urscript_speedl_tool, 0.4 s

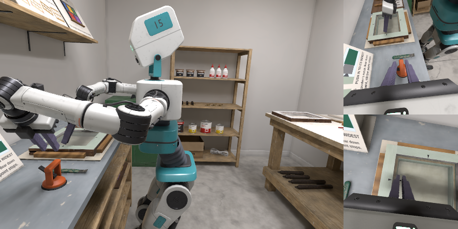R -505 356 949, -40 91 -2, -4 0 100, 9. L -399 266 648, -5 76 64, 100 0 7, 29. Base. Camera 412, 1 21 98, 100 -4 0

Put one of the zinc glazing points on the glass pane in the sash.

speedl(in_tool([-0.007, -0.001, 0.014, 0.00, 0.00, 0.00]), a=5) # right
rq_move(208) # right
speedl(in_tool([0.000, 0.000, -0.001, 0.00, 0.00, 0.00]), a=5) # left
rq_move(196) # left
set_base([0.000, 0.000, 0.000])
